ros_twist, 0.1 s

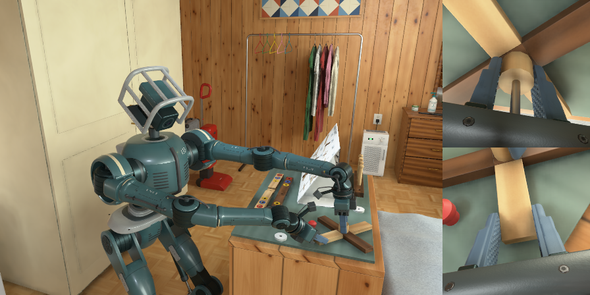R 639 215 872, 36 74 -57, 90 -43 1, 35. L 685 309 887, 14 5 -99, -30 95 0, 33. Base. Camera 1059 -789 1544, -62 72 -31, 76 65 -1

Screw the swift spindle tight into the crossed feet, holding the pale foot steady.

right_twist: {linear: {x: 0.000, y: 0.000, z: 0.000}, angular: {x: 0.00, y: 0.00, z: 0.00}}
right_gripper: {position: 0.000}
left_twist: {linear: {x: 0.000, y: 0.000, z: 0.000}, angular: {x: 0.00, y: 0.00, z: 0.00}}
left_gripper: {position: 0.000}
cmd_vel: {linear: {x: 0.000, y: 0.000}, angular: {z: 0.00}}
